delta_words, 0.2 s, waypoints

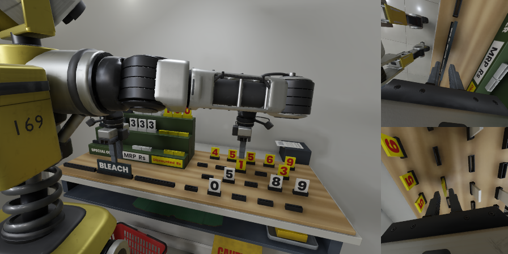R 213 304 680, -1 100 0, -28 0 -96, 22. L -268 305 630, 0 100 0, 28 0 96, 22. Base. Camera 399, 1 28 96, 100 -2 0

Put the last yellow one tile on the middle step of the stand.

R down 2 tipaway 0 close 1 L near 1 B500500500
